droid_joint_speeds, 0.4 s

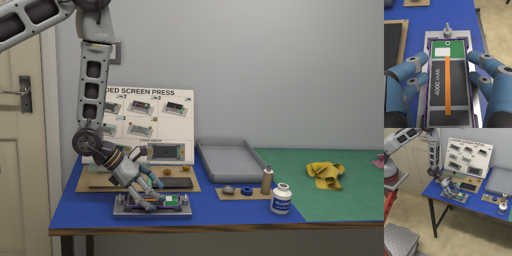R joints 66 53 133 24 -54 93, 387 -519 45, -2 -75 -67, -100 2 0, 58, tips 18 -37 146, 18 37 147, -18 41 147, -18 -41 147. Torso joints 487. Base. Camera -488 -453 540, 94 -17 -31, -15 -99 8

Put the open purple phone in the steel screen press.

[0.00, -0.01, 0.00, 0.00, 0.01, 0.00, 0.38, 0.000, -0.029, -0.001, 0.000, 0.028, 0.000, 0.000, 0.025, 0.007, 0.000, -0.027, 0.007, 0.000, 0.000, 0.000, 0.000]
